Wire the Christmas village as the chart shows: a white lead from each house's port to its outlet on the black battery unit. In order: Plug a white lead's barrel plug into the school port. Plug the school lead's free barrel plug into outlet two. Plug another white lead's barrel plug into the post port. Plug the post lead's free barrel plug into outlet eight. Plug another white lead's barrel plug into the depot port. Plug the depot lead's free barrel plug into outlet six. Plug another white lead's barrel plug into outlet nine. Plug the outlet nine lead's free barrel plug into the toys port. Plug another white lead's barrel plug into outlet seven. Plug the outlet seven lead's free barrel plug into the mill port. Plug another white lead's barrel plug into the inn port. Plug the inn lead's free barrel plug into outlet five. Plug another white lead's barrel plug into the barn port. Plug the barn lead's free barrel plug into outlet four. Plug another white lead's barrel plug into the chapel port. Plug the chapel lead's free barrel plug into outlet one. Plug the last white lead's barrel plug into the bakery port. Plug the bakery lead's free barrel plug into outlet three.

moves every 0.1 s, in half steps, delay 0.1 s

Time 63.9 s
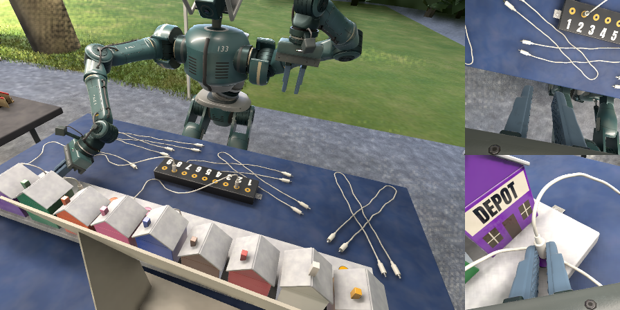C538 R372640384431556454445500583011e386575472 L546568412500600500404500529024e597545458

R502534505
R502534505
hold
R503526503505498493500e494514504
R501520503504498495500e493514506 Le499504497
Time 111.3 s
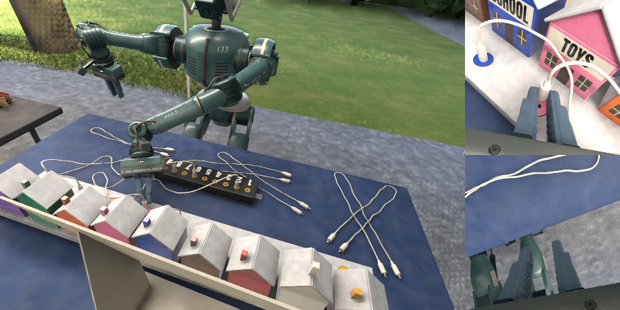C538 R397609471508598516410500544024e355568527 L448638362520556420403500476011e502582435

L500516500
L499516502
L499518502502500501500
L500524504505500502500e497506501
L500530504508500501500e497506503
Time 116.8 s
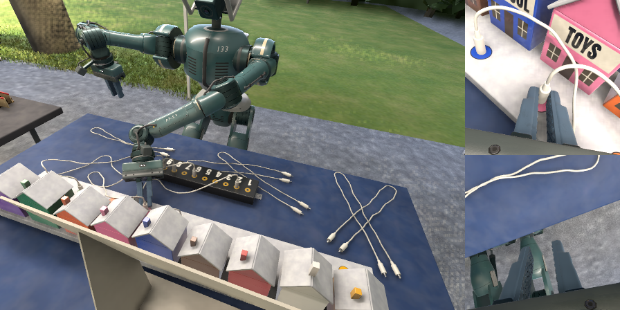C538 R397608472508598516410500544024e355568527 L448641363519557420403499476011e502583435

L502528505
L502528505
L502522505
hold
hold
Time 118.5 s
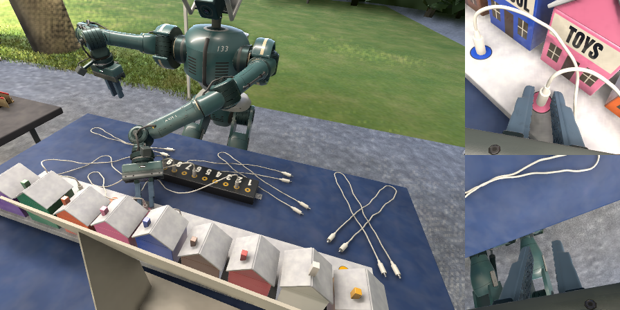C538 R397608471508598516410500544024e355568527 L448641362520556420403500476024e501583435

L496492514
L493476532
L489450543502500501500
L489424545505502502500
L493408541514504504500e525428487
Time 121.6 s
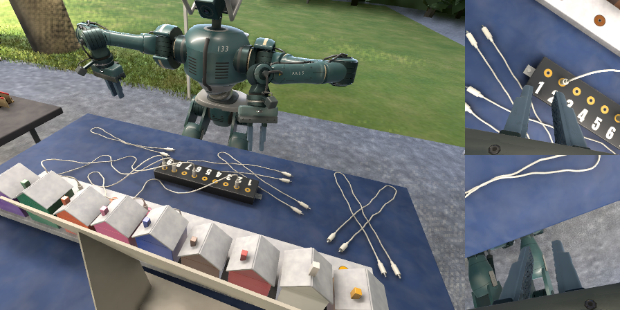C538 R398609471508598516410500544024e356568527 L527610396503590457400500494024e596562446

B500513500
B500516500
B500520500
B500523500
B499525500
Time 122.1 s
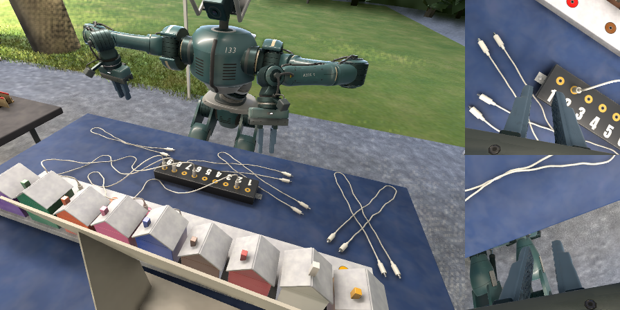C538 R407609468508598516410500544024e365568524 L536610393503590457400500494024e605562444

B499527500
B500530500
B500532500
B500534500
B500536500
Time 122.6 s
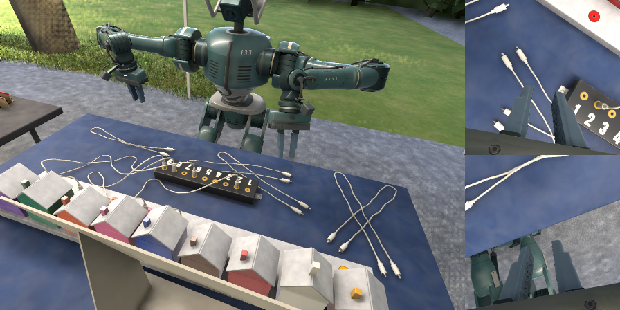C538 R423609464508598516410500544024e381568520 L552610389503590457400500494024e621562439

B500537500
B499537500
B499538500
B500539500
B500539500
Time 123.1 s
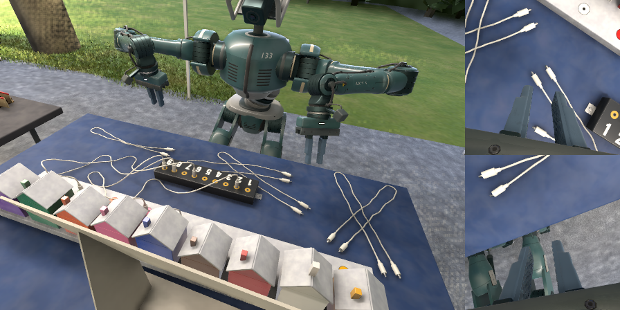C538 R443608458508598516410500544024e401568514 L572610383503590456400500494024e641562433

B500539500
B499538500
B499538500
B500537500
B500536500
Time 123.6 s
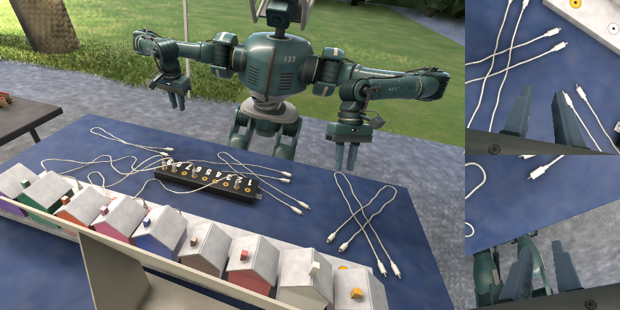C538 R463608452508598516410500544024e421568508 L592610377503590457400500494024e661562427

B500534500
B500532500
B500530500
B500528500
B500525500
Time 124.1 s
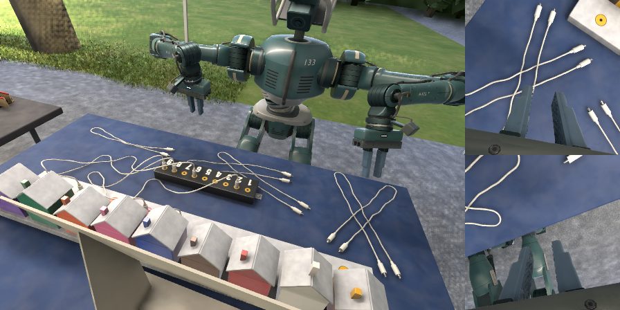C538 R480608447507598516410500544024e438568503 L608610372503590457400500494024e677562422

B499522499
B499519499
B500517500
B500514501
B500510500
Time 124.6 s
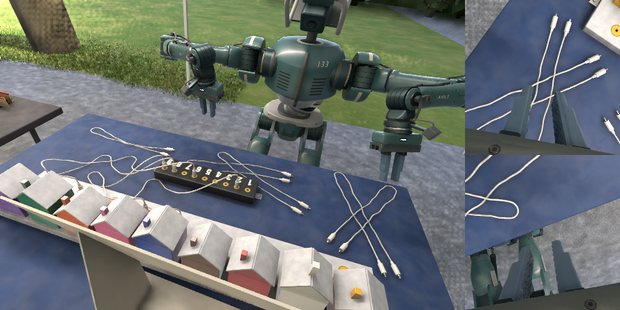C538 R489609444508598516410500544024e447568500 L618610369503590457400500494024e687562420

B500506500
B500503500
hold
hold
R503500497500502500500
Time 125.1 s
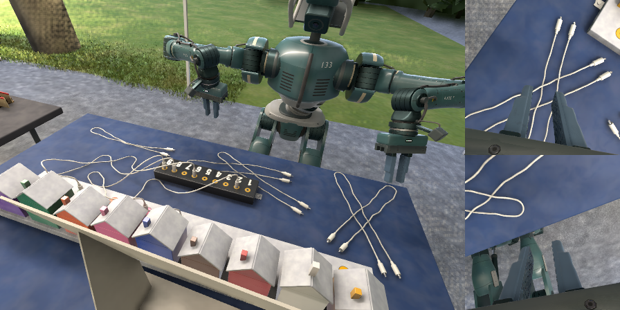C538 R491608444508598516410500544024e449568500 L620610369503590457400500494024e689562419

R521504487505512498500
R541508472510524493500
R560512459514536489500
R575512450516544488500
R581514446517548486500
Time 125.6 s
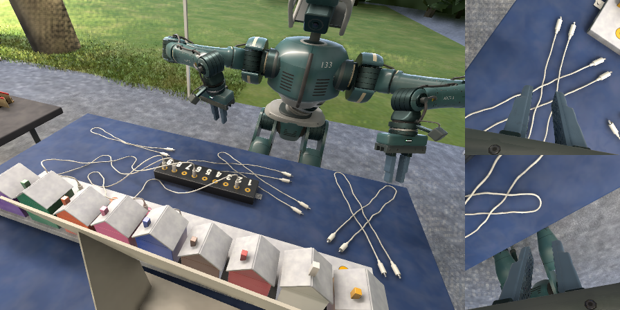C538 R504611436519595523424500565024e452567487 L620610369503590457400500494024e689562419

R581514446514550484500e520500441
R580514448513548482500e519500452
R581514446511548481500
R581514446509550480500
R581516446507550479500
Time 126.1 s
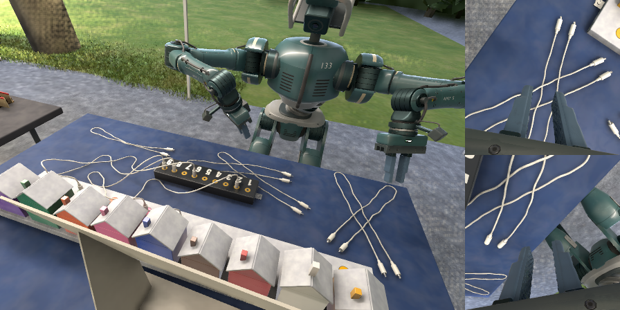C538 R526615421545587520461499592024e457568472 L620610369503590457400500494024e689563419

R580522448503548477500
R579530450502548477500
R571544457499550478500
R562558464499548478500e500530496
R548566475496544479500
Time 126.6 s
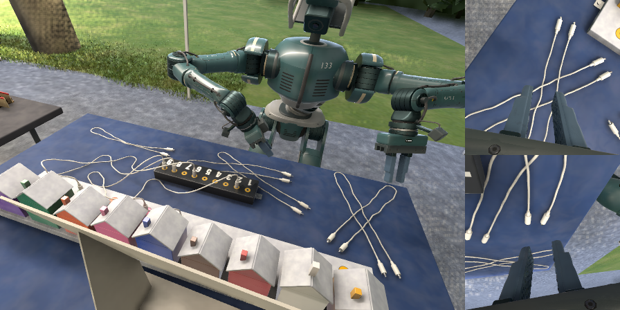C538 R546625409566575497505499600024e459576467 L620610369503590457400500494024e689562419

R533564484495538482500
R520554494496524489500
R512538499498510495500
R504522500498504499500
hold
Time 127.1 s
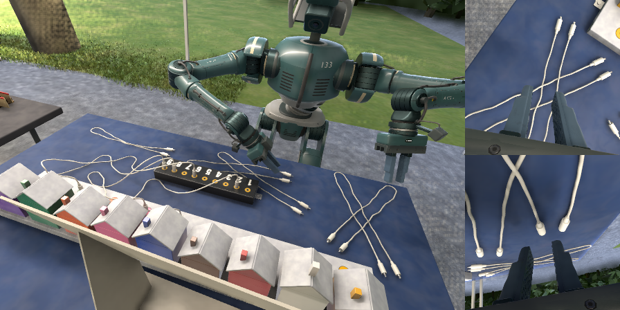C538 R552637407571568483524500597024e459582468 L620610369503590457400500494024e689562419

hold
hold
R500500500
R507502499
R517504497
R527510492500502500500
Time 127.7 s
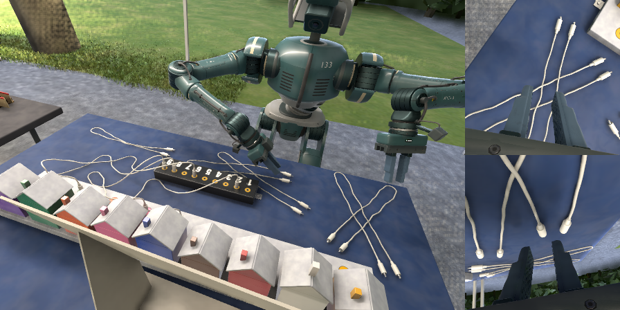C538 R554637407571568482524500597024e460582466 L620610369503590457400500494024e689562419

R535516491500504500500
R533520490500504500500
R525524493
R515524496500502500500
R507522499e505506493
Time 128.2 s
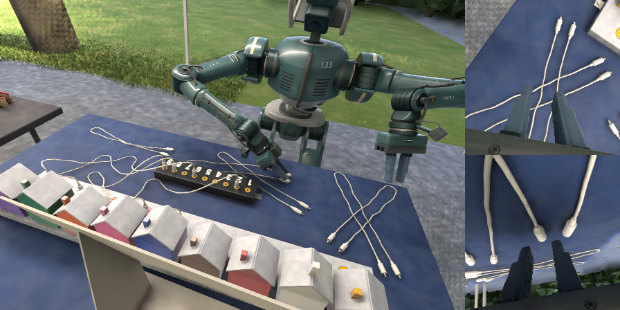C538 R561643405570568480527500596024e464584460 L620610369503590457400500494024e689562419

R502520501e504504495
R500516500e503506497
R498512499e503504497
R498510499
R500506500
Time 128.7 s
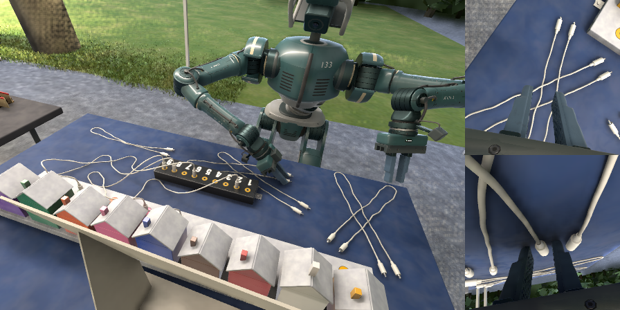C538 R561647405570568480527500596024e465585459 L620610369503590457400500494024e689562419

hold
hold
R503502499500500500476
R503500499
hold
R501496498
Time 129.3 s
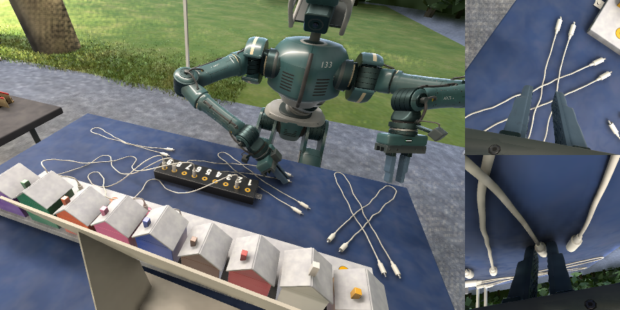C538 R561647405571568480527500596011e465585459 L620610369503590457400500494024e689562419

R500486500
R500472500499498502500
R500454500502492510500
R501438498503482517500
R501422498505474524500
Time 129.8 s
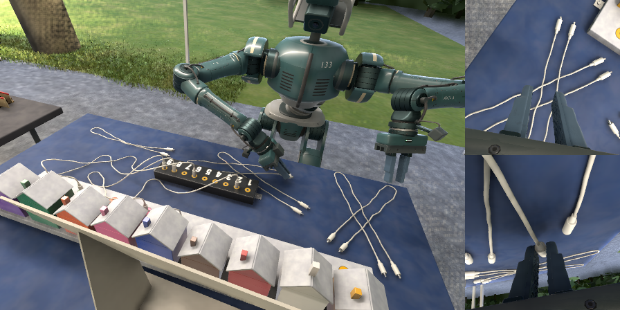C538 R561637405567573485521501598011e466579457 L620610369503590457400500494024e689562419

R499408497506468531500
R494402499504466535500e542420464
R483404499502464536500e540420474
R455418498500464535500e529432489
R427438496497464536500
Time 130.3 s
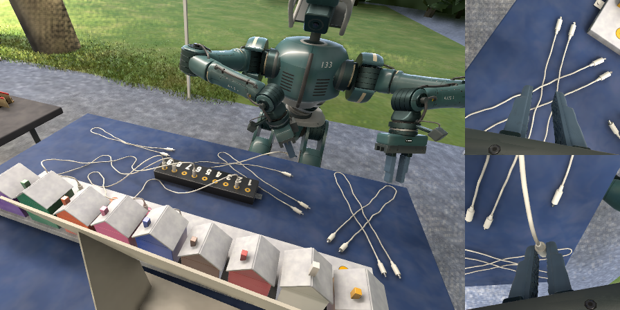C538 R556613404542591504489500599011e475560451 L620610369503590457400500494024e689562419

R408464496493462536500
R395486495490462537500
R389498494488462536500
R388502496486462536500e477480531
R388504496484462537500
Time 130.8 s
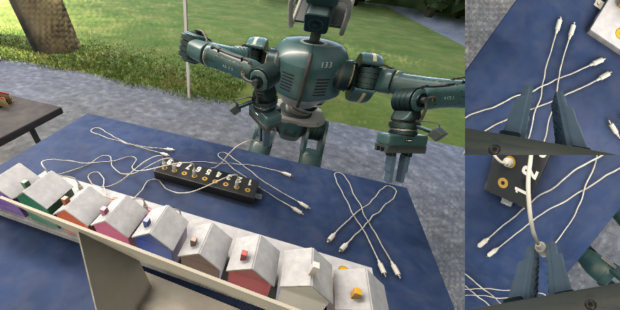C538 R529608403508600503455501589011e472553456 L620610369503590457400500494024e689562419

R391502495480464535500
R391502495479464532500
R390502497476462529500
R392502496474462528500e453508571
R394502497473464525500e454514578
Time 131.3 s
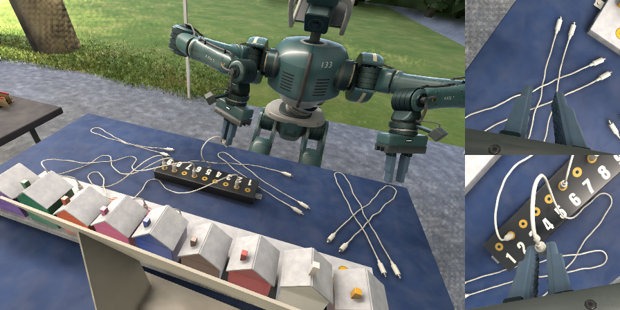C538 R499609401482596479427501568011e461553471 L620610369503590457400500494024e689562419

R397506496472464523500e453526586
R401518496471464522500
R417540496470466519500
R435564498469466515500
R463572499471470511500
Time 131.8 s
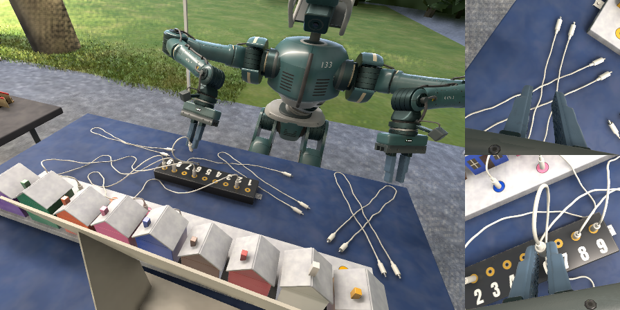C538 R475617400477582447408500540011e450565495 L620610369503590457400500494024e689562419

R484572502476476509500
R497558501486484507500
R500540500
R502522501498498499500
hold
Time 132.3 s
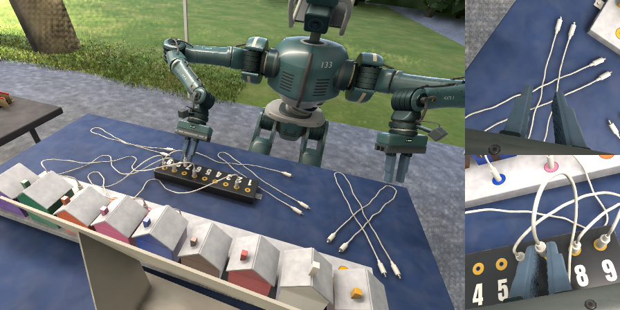C538 R473630400481573435404500528011e449572501 L620610369503590457400500494024e689562419

hold
R500500500
R498500499
R494502499
R489504500
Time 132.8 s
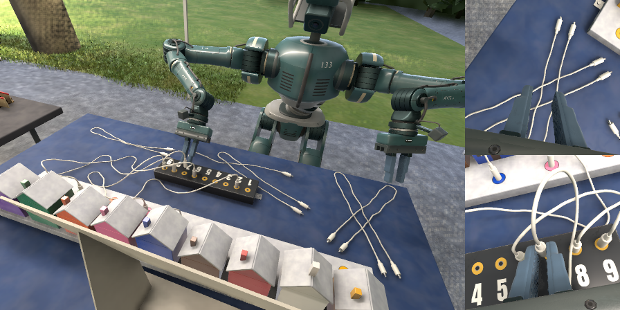C538 R473630400481573435404500528011e449572501 L620610369503590457400500494024e689562419

R492506499
R496510498
R500514500
R500516500
R500516500e501498492
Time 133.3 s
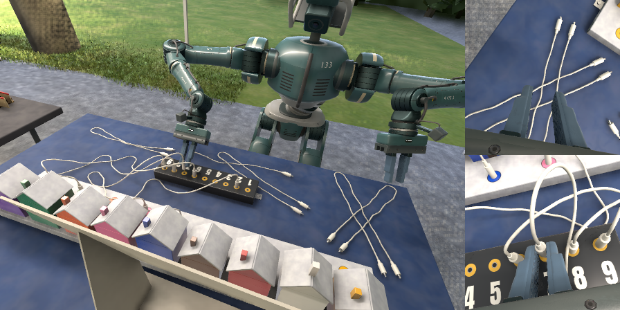C538 R472633400481573435404500528011e448573501 L620610369503590457400500494024e689562419

R500516500
R499514502
R498516504502500501500
R500516504504502500500
R500520504
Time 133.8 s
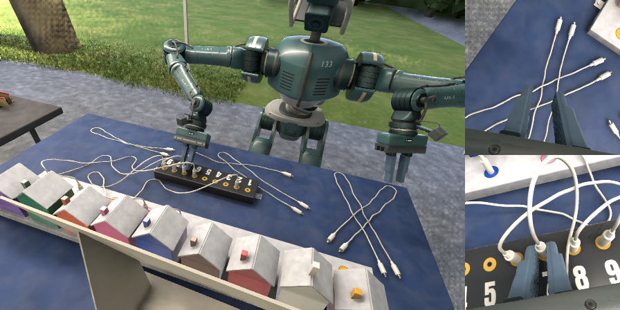C538 R472636400481573434404500528011e449573500 L620610369503590456400500494024e689562419

R500522504505500498500
R499524506
R499524506
R499524506
hold
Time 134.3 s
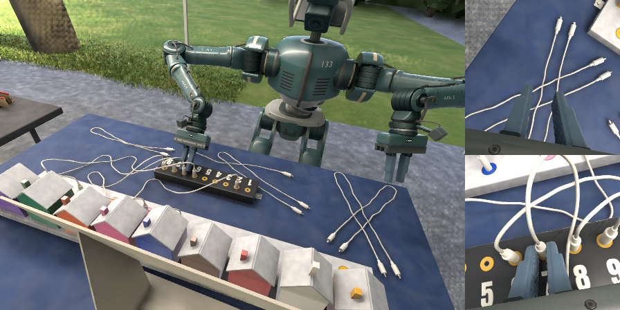C538 R472637400481573434404500528011e449574499 L620610369503590456400500494024e689562419

hold
R498512504
R499508502504500500500
R499502502502502501500
R500498500500502500500
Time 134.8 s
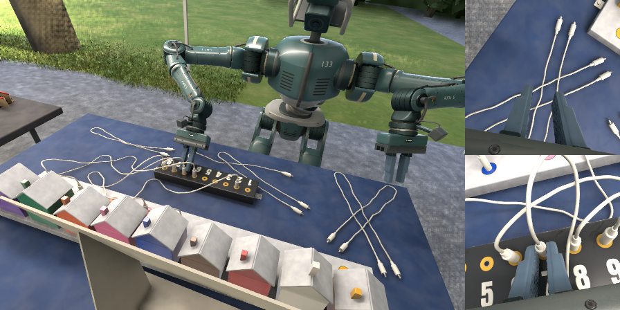C538 R472637400481573434404500528011e449574499 L620610369503590457400500494024e689562419

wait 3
R500496500
hold
hold
R500496500500500500513
hold
R499496502
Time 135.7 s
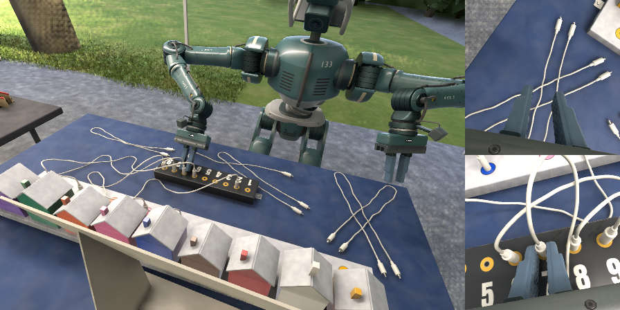C538 R472637399481573435404500529017e449573499 L620610369503590457400500494024e689562419

hold
R502490510
R508470526
R511446535503504499500
R512422536508510497500
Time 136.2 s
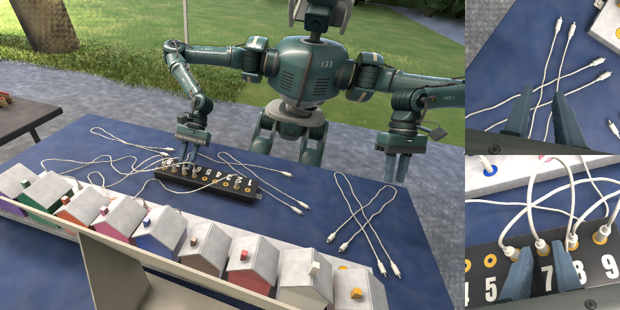C538 R472632403480574435404500529024e448573505 L620610369503590457400500494024e689562419

R517412531519518491500e503468497
R524414524530530487500e507448459
R545426518536536483500
R570448516538538479500
R587470512537538477500
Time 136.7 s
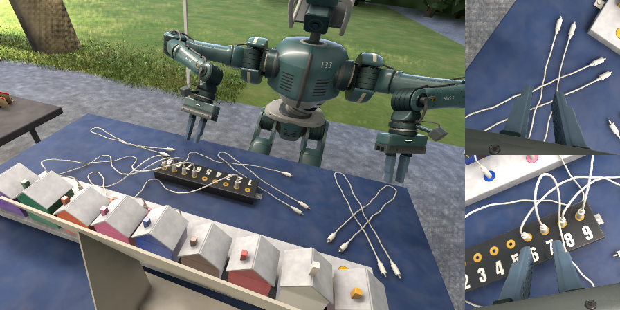C538 R480611411477588459414501551024e451560493 L620610369503590457400500494024e689562419

R593486508533538475500
R595494507529538474500
R593498506528538471500e535476430
R593500506526538470500
R594500505524538467500
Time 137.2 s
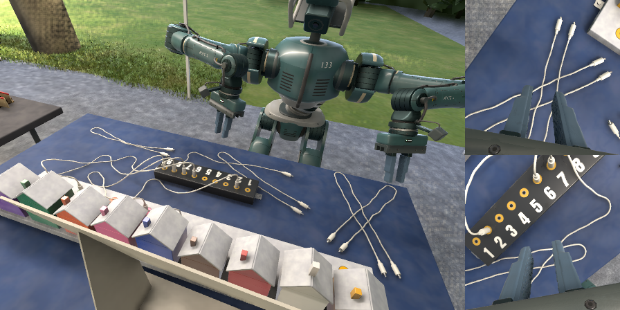C538 R506608414492599494438500578024e460553472 L620610369503590456400500494024e689562419

R593502506520538465500
R593500506516538463500
R595502507514538463500e508512482
R593508506513538462500e503516488
R590522505509538460500e493530495
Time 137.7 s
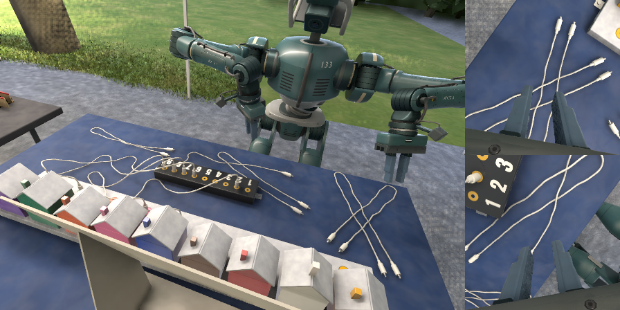C538 R531609416526596508470500595024e464556465 L620610369503590457400500494024e689562419

R582538503505538459500e486542502
R567558501503538458500e480554511
R553576499501538459500
R536582498497536462500
R522578499496532465500
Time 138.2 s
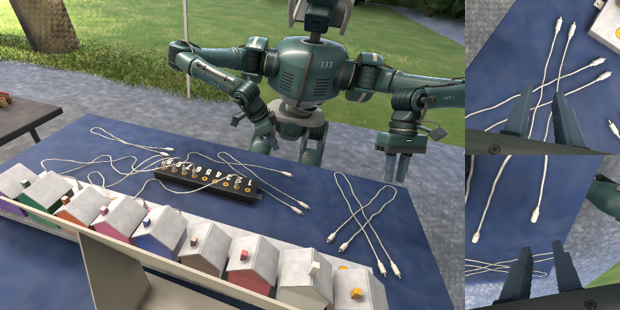C538 R550623416561579497505499600024e459571468 L620610369503590457400500494024e689562419

R513566499493524475500
R507550499495514487500
R505532498
hold
hold
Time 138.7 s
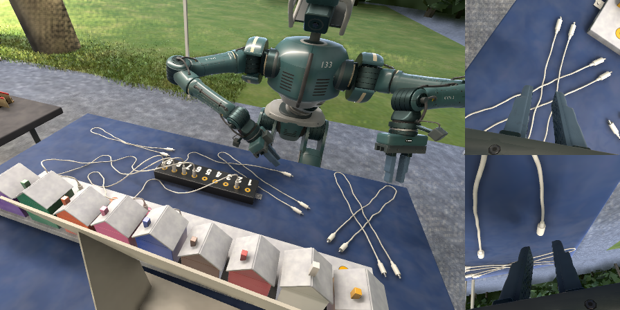C538 R553636416572568485520500598024e457579470 L620610369503590457400500494024e689562419

R499500502
hold
R507504499500500500505
R518506495
R529512493e518494469
